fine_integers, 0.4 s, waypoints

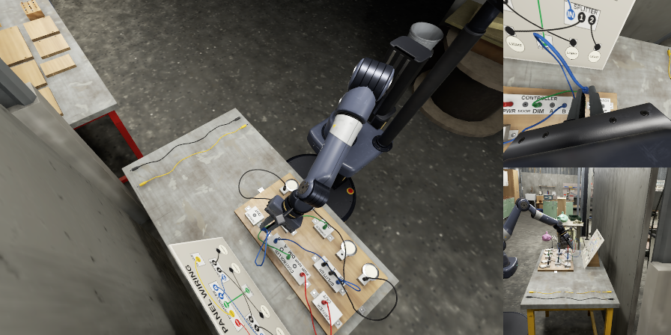R 635 165 177, 55 -17 -82, 29 -88 37, 11. Base. Camera 841 326 1008, -32 -39 -87, -80 60 3
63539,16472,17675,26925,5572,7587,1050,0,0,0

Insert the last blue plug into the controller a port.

60757,23761,13115,29751,705,9016,0,-1,-17,0
